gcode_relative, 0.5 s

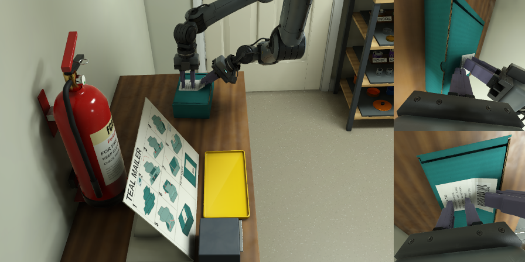R 441 -40 84, -1 17 -99, -100 -7 0, 28. L 376 -58 90, 81 6 -59, 59 4 81, 1. Base. Camera 99 1301 1025, 18 -74 -65, -98 -18 -7

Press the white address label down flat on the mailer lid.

T1 G91 G1 X0.0 Y0.0 Z0.0 A0.0 B0.0 C0.0 S28.3
T2 G91 G1 X-12.9 Y-0.9 Z9.7 A0.0 B0.0 C0.0 S11.2
